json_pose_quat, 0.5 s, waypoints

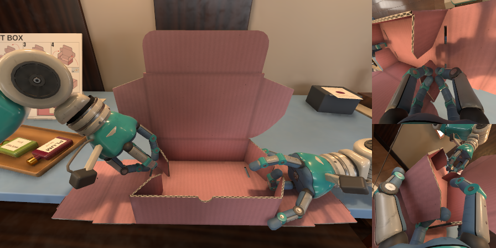R 378 -129 867, -2 97 -24, 99 5 12, 126, tips 0 -75 120, 48 0 123, 0 88 115, 17 0 77. L 404 84 890, 18 -52 -83, -62 60 -51, 10, tips 0 12 123, 12 0 123, 0 -11 122, -12 0 123. Base. Head 2 31. Camera 164 3 1127, 85 2 -52, 3 -100 0
{"right": {"position": [0.378, -0.129, 0.867], "rotation": [0.413, -0.516, -0.596, -0.456], "gripper": 0.126, "thumb": [0.000, -0.075, 0.120], "index": [0.048, 0.000, 0.123], "middle": [0.000, 0.088, 0.115], "ring": [0.017, 0.000, 0.077]}, "left": {"position": [0.404, 0.084, 0.890], "rotation": [0.010, 0.345, -0.893, 0.288], "gripper": 0.010, "thumb": [0.000, 0.012, 0.123], "index": [0.012, 0.000, 0.123], "middle": [0.000, -0.011, 0.122], "ring": [-0.012, 0.000, 0.123]}, "base": [0.000, 0.000, 0.000], "head": [0.026, 0.549]}

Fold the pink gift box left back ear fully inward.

{"right": {"position": [0.376, -0.129, 0.860], "rotation": [0.417, -0.512, -0.593, -0.461], "thumb": [0.000, -0.065, 0.124], "middle": [0.000, 0.082, 0.119], "ring": [0.013, 0.000, 0.083]}, "left": {"position": [0.406, 0.128, 0.904], "rotation": [0.089, 0.348, -0.871, 0.335], "gripper": 0.012, "middle": [0.000, -0.012, 0.123]}, "head": [0.029, 0.547]}
